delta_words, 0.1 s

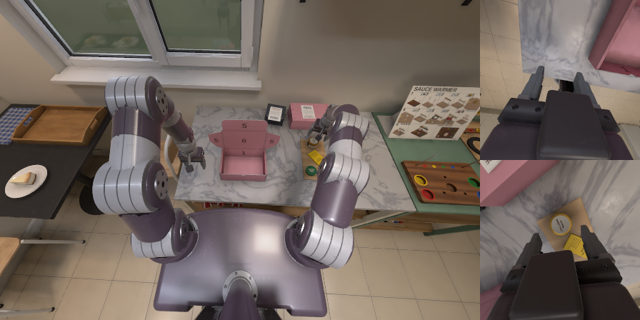R 428 753 594, 9 97 21, 92 0 -39, 79. L -204 704 379, 0 100 -1, 100 0 -2, 60. Base. Camera 860, 0 86 50, 100 0 0

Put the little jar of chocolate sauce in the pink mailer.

R right 1 down 7 away 2 L right 0 B500500500
